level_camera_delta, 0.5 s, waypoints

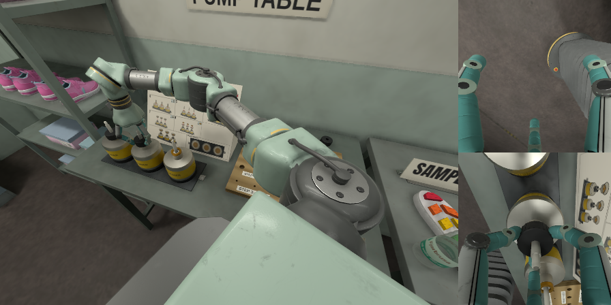R -334 441 465, 0 100 0, 86 0 50, 43, tips 0 -29 146, 26 16 145, -26 14 146. L -456 375 -196, 0 100 0, 35 0 94, 142, tips 0 82 147, 71 -41 147, -71 -41 147. Base. Head -50 48. Camera 564, 0 74 67, 100 0 0

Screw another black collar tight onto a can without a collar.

R500503500500638500486t500533482i460478472m540476471 L499501500500501500500 B500500500
